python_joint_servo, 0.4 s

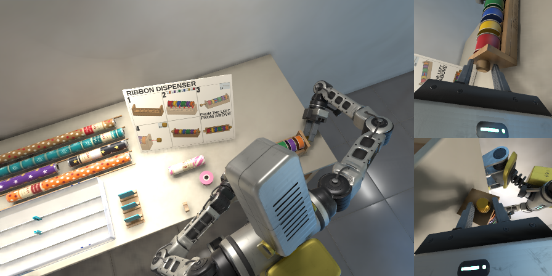R joints 67 76 -87 72 -44 114 117, 285 -406 60, -55 69 -47, -55 11 83, 41. L joints 25 25 -68 125 7 -38 135, 337 -115 59, 47 -84 -28, -40 8 -91, 41. Torso joints 338. Base. Camera 33 197 1145, 40 -21 -90, -53 -85 -4
right.servo_j([1.166, 1.335, -1.519, 1.256, -0.773, 1.994, 2.045])
right.gripper.move(0.041)
left.servo_j([0.433, 0.435, -1.189, 2.185, 0.114, -0.667, 2.365])
left.gripper.move(0.041)
torso.move(0.338)
base.move(0.000, 0.000, 0.000)

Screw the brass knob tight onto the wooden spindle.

right.servo_j([1.188, 1.594, -1.457, 1.601, -0.878, 1.643, 1.870])
left.servo_j([0.651, 0.367, -1.115, 2.138, 0.702, -1.020, 2.510])
